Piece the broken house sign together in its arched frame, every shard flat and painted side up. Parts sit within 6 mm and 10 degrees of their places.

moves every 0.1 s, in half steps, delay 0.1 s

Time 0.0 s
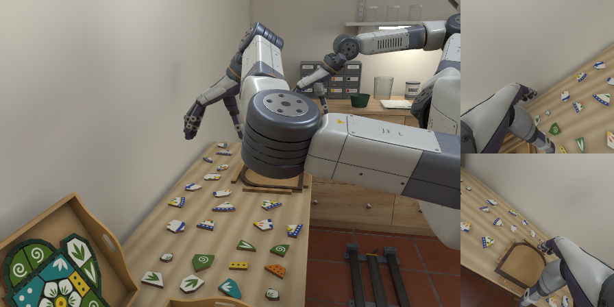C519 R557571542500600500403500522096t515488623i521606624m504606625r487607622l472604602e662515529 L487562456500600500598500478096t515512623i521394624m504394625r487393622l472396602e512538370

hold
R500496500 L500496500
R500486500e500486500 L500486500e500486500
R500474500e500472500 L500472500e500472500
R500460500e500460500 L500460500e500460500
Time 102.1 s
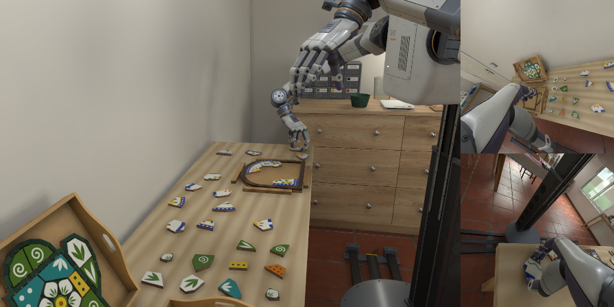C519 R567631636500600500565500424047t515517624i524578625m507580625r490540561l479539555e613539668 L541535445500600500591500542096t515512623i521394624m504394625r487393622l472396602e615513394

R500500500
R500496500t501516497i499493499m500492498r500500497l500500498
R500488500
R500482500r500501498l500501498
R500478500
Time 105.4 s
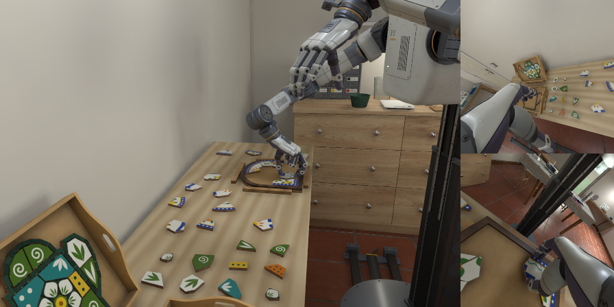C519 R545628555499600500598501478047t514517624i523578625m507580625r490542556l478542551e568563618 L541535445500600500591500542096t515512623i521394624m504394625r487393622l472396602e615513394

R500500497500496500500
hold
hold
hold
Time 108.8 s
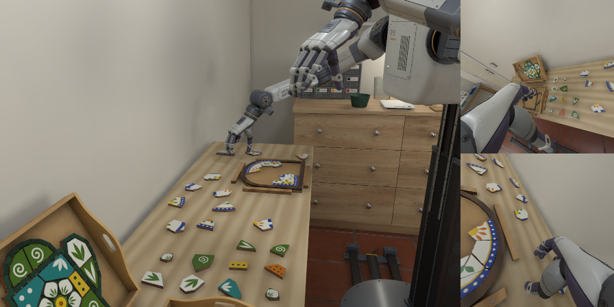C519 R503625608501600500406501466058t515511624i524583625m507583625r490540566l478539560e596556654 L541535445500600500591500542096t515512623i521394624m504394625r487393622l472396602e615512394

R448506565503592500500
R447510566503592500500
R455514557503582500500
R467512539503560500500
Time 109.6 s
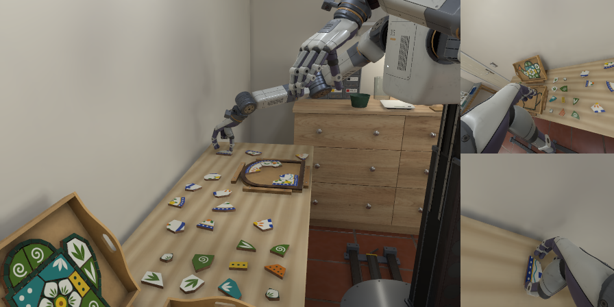C519 R487627627500600499418501557058t515511624i524583625m507583625r490540566l478539560e586566639 L541535445500600500591500542096t515512623i521394624m504394625r487393622l472396602e615512394

hold
R500514500
R501524502
R503524500
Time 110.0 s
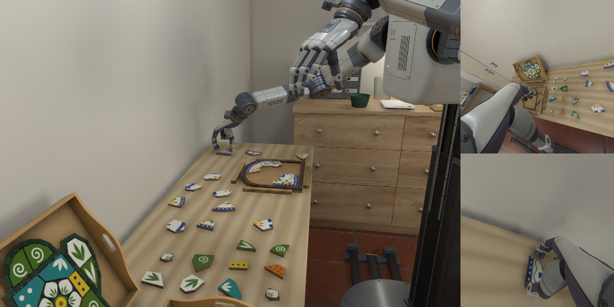C519 R487629627500600499418501557058t515511624i524583625m507583625r490540566l478539560e586566639 L541535445500600500591500542096t515512623i521394624m504394625r487393622l472396602e615512394

R500514500
hold
hold
hold
Rt500513500i500488500m500488500
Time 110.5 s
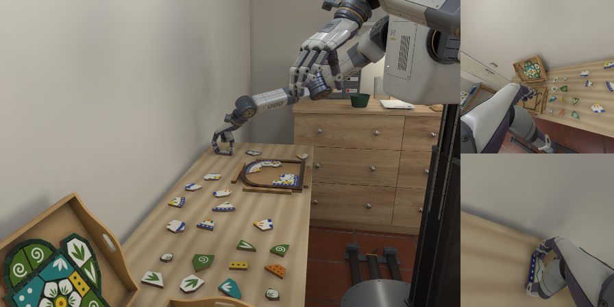C519 R487631627500600499418501557058t515510624i524583625m507583625r490540566l478539560e586567638 L541535445500600500591500542096t515512623i521394624m504394625r487393622l472396602e615512394

hold
Ri500501500m500499500
Rt501505499i500500499m500498499l500500499
Rt501509498i500498499m499496498r500500497l501500498
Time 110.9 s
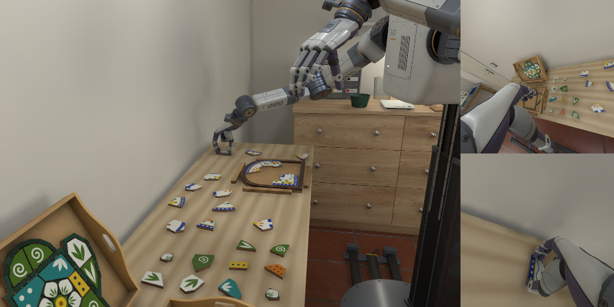C519 R487631627500600499418500557048t515516625i524578625m507579626r490540566l478539560e586567638 L541535445500600500591500542096t515512623i521394624m504394625r487393622l472396602e615512394

Rt501509499i500495500l501500497
R501504502t501510499m500493499r500500497
Rt501512499i499495500m500493499r500500497l501500497
Rt501513498i499494499r500500497
Rt501514498m500492498l500500498
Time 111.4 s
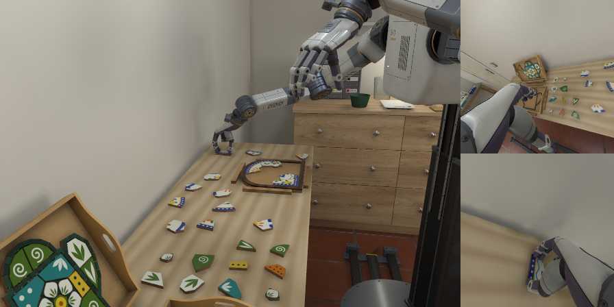C519 R487631628500600499418500557048t515516624i524578625m507580625r490540563l479539557e586567638 L541535445500600500591500542096t515512623i521394624m504394625r487393622l472396602e615512394

Rt501515497i499493499m500491498r500500497l500501498
Rt501517497l500501498
R500502500
R500498500r500501498l500501498
R500492500
R500486500
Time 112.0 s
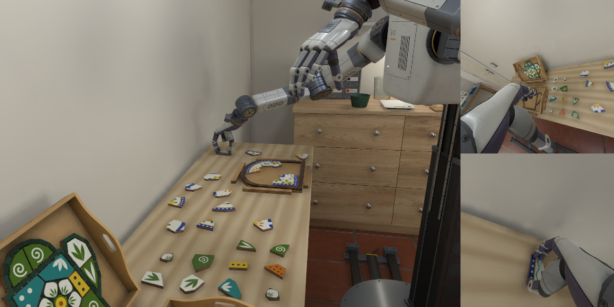C519 R487631628500600499418501557048t514516624i524578625m506580625r490540558l479540553e586567638 L541535445500600500591500542096t515512623i521394624m504394625r487393622l472396602e615512394

R500480500r499501499l500501499e498488511
R503478498500498500500
R515478487500490500500
R532482469500476500500r500502499
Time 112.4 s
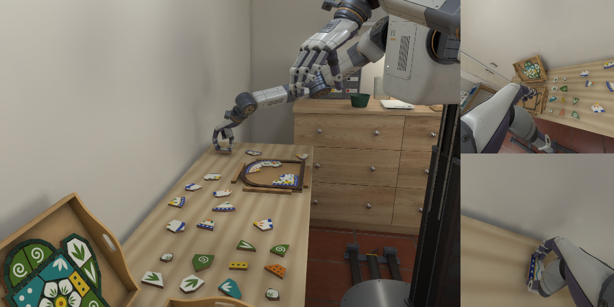C519 R487627628500600500418500557048t514516624i524578625m506580625r490541557l478541552e586565640 L541535445500600500591500542096t515512623i521394624m504394625r487393622l472396602e615512394

R560486446500456500500
R582492425500440500500
R593496414500432500500
R597498409499428498500
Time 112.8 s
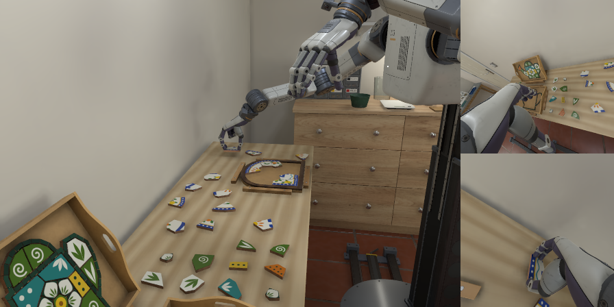C519 R498624617500600500405500532048t514516624i524578625m506580625r490543556l478541551e595563648 L541535445500600500591500542096t515512623i521394624m504394625r487393622l472396602e615512394

R595500410499430498500
R596502407499428498500e529470533
R595502410499428498500e519472526
R597500409499428498500e511476519
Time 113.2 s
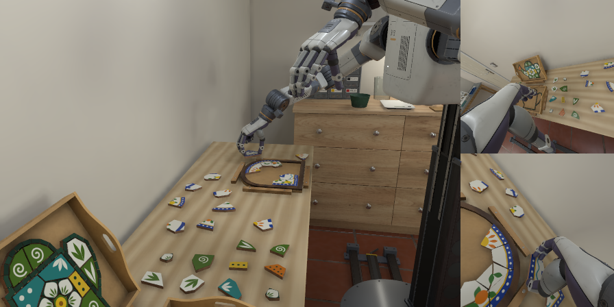C519 R518624599500600501402500483048t514516624i524578625m506580625r490543556l478541551e604559656 L541535445500600500591500542096t515512623i521394624m504394625r487393622l472396602e615512394

R595500410499428498500e504482512
R595500410500428500500e496488505
R594504411500430500500e489496498
R589506415499434498500
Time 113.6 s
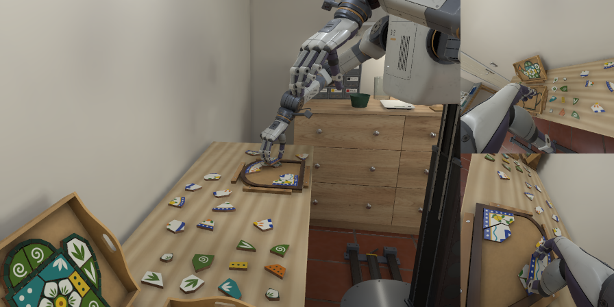C519 R538624580500600501423501436048t514516624i524578625m506580625r490543556l478541551e605555659 L541535445500600500591500542096t515512623i521394624m504394625r487393622l472396602e615512394

R569506432497446500500
R547506453497462500500
R523504478499482498500
R509502491
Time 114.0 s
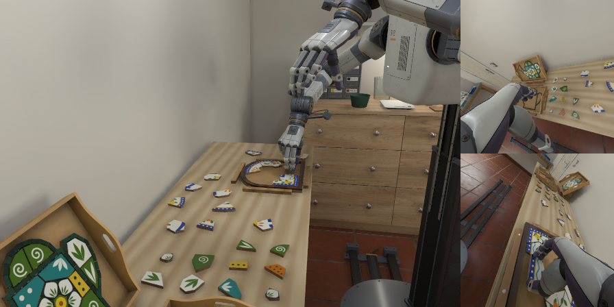C519 R552625567500600501452500412048t514516624i524578625m506580625r490543556l478541551e602556657 L541535445500600500591500542096t515512623i521394624m504394625r487393622l472396602e615513394

hold
R500500500500500500500
hold
R500502500
R500504500500502500500
R499506498500504500500
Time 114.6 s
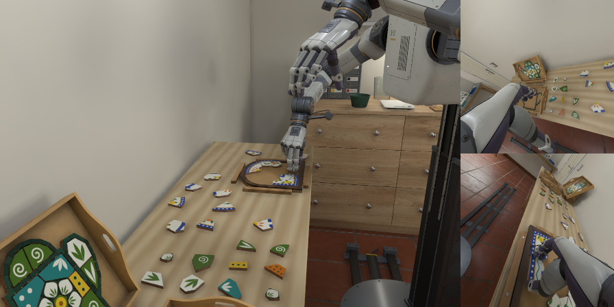C519 R554626565500600500455501411048t514516624i524578625m506580625r490543556l478541551e601556657 L541535445500600500591500542096t515512623i521394624m504394625r487393622l472396602e615513394

R499508498
R500510500500500500500
R500508500
R500506497500498500500
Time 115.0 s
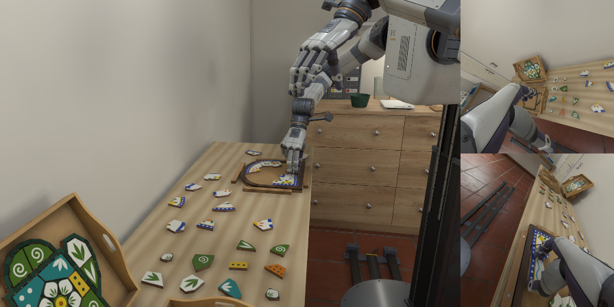C519 R554627565500600501453501412048t514516624i524578625m506580625r490543556l478541551e602557656 L541535445500600500591500542096t515512623i521394624m504394625r487393622l472396602e615513394

R502502496500496500500
R502500496
hold
hold
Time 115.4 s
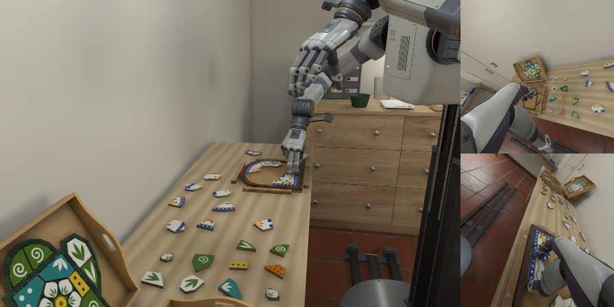C519 R554628565500600501455501411048t514516624i524578625m506580625r490543556l478541551e601558656 L541535445500600500591500542096t515512623i521394624m504394625r487393622l472396602e615513394

hold
Rt502515498m500492498
Rt501507499i500497500m500496499r500498503l500500502
Rt501499500i500502500m500500499r500499505l501498507
Rt501496500i500504500m500502500r500498506l500499505
Rl500499503
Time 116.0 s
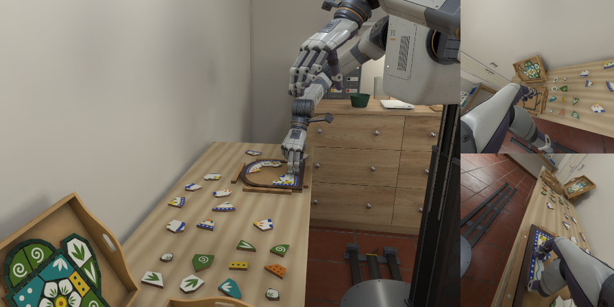C519 R554628564500600501455501411048t515516624i524578625m506580625r490541560l479540555e601558656 L541535445500600500591500542096t515512623i521394624m504394625r487393622l472396602e615513394

Rr500500502l500500502
Rt500499500r500500502
Rr500500502
R500496500r500500502l500500501
R500490500r500500502
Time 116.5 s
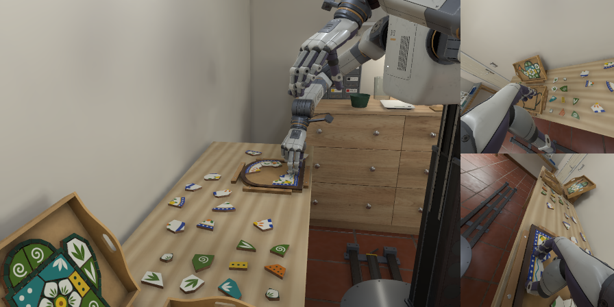C519 R554628564500600501455501411054t515512624i524581625m506581625r490541564l478540558e601558656 L541535445500600500591500542096t515512623i521394624m504394625r487393622l472396602e615513394

R500486500
R500486500l501499501
R500488500
hold
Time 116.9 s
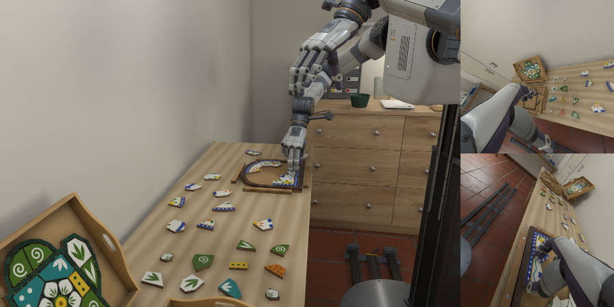C519 R554625564500600500455501411054t515512624i524581625m506581625r490541566l479539559e601557656 L541535445500600500591500542096t515512623i521394624m504394625r487393622l472396602e615513394

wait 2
Rt500499500i500501500m500499500
Rt500494501i498507501m499488495
Rt500486501i495516501m498471479
Rt500479499i494518500m499466461
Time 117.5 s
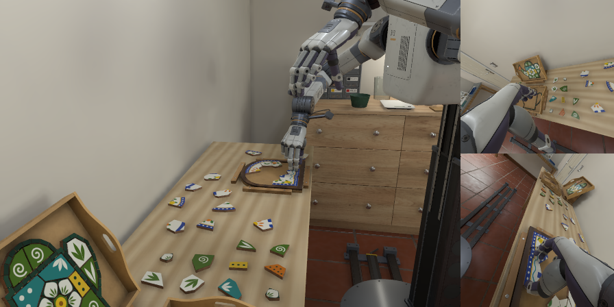C519 R554625564500600501455501411055t515511625i523583626m506579625r490541566l479539560e601556656 L541535445500600500591500542096t515512623i521394624m504394625r487393622l472396602e615513394

Rt500481498i494516498m501476457
Ri496509497m502490470
Rm501497487
Rm500499495
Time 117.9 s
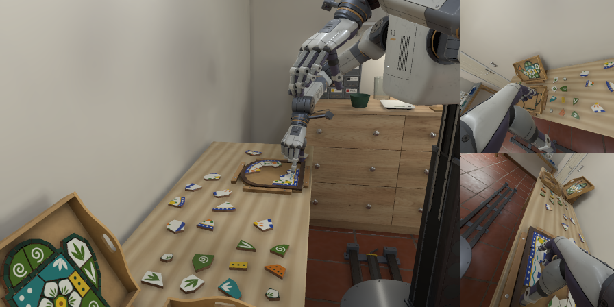C519 R554625564500600501455501411070t515489623i516603625m506545579r490541566l479539560e601556656 L541535445500600500591500542096t515512623i521394624m504394625r487393622l472396602e615513394

hold
Rt500506501i499498500
R493488508t500516501i499489500
R483472517t500516500
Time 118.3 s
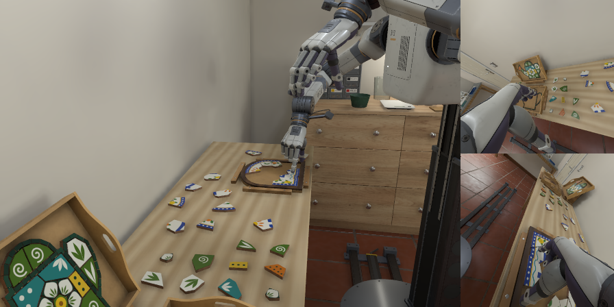C519 R554625565501600500455501411065t515491624i515599626m506544574r490541566l479539560e601556656 L541535445500600500591500542096t515512623i521394624m504394625r487393622l472396602e615513394

R466474535t500513495
R453490547t500510489i500492489
R443502557t500511484i501488482
R443506557500498500500t500506490i501489484
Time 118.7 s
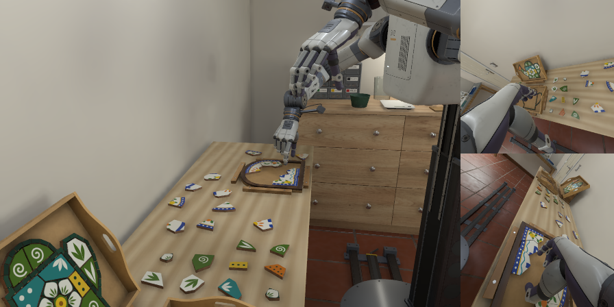C519 R546621572500600501455501411040t515510617i515585621m506544574r490541566l479539560e601552659 L541535445500600500591500542096t515512623i521394624m504394625r487393622l472396602e615513394

R442504560t500506492i500498493
R444504559t500501499i500501501
R443504557t500504499i500498501m500500499r500500499l500500499
R443506557t500499500i500499499m501500500r500499500l500501500
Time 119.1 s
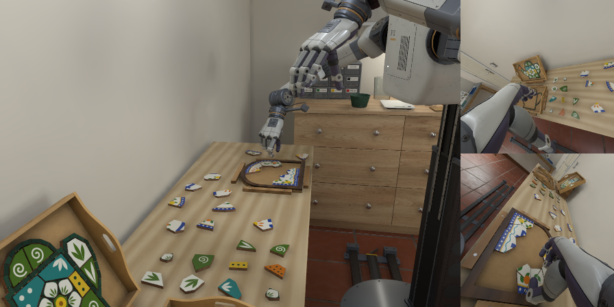C519 R534622584500600500456501410031t516516608i515579610m506544574r490541566l479539560e599548660 L541535445500600500591500542096t515512623i521394624m504394625r487393622l472396602e615513394

R441506558500498500500t500503500i501496498m500500499r500500499l500500499
R443508557t500506499i501493498m500500497r500500497l500500497
R443510557t500509498i501492497l501500497
R443510557t500498498i500502499m500500501r500500502l500500501
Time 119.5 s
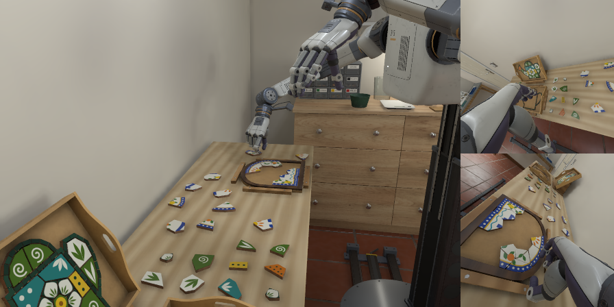C519 R522624596501600500457500410023t516520608i516573608m506544572r490540564l479539557e597549658 L541535445500600500591500542096t515512623i521394624m504394625r487393622l472396602e615513394

R444512559t500495499m500500503r500500502l500500502
R444512556
R454514546r500500501l500500501
R468516531e477504482
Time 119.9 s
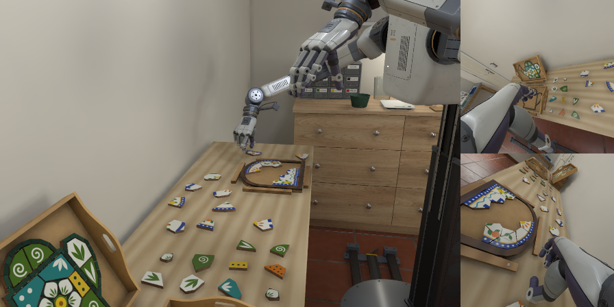C519 R511626608501600500457500410028t516517607i516576607m506544574r490540565l479539559e592552654 L541535445500600500591500542096t515512623i521394624m504394625r487393622l472396602e615513394

R485514516
hold
hold
R500500500
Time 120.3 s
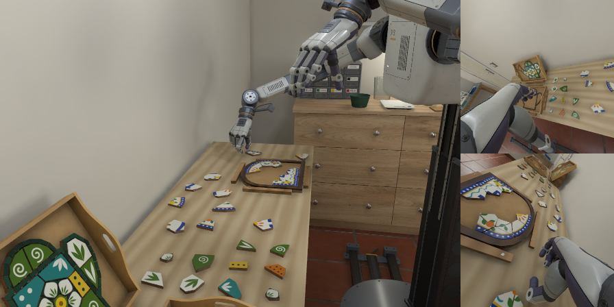C519 R508628611501600500457500410028t516517607i516577607m506544574r490540566l478539559e589552652 L541535445500600500591500542096t515512623i521394624m504394625r487393622l472396602e615512394

hold
R500500500500498500500 B500501500
B501506500
B503513500
B506521500
